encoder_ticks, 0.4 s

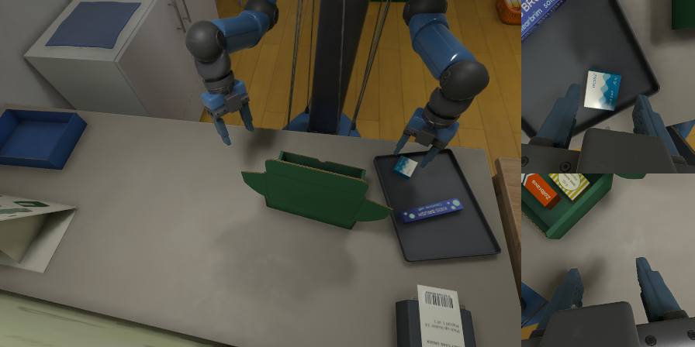R joints 5 3 115 15 -103 -54, 492 -196 171, 27 23 -93, 79 -60 9, 60. L joints 9 -8 113 5 -97 -30, 415 247 85, 16 -7 -98, -37 -93 0, 59. Torso joints 757. Base. Camera 877 21 719, -45 -20 -87, -26 96 -9
2107,2082,3362,2219,877,1439,60,2148,1958,3336,2109,948,1711,59,757,0,0,2048

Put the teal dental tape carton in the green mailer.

2106,2081,3363,2219,877,1439,60,2158,1952,3320,2108,969,1697,59,757,0,0,2048
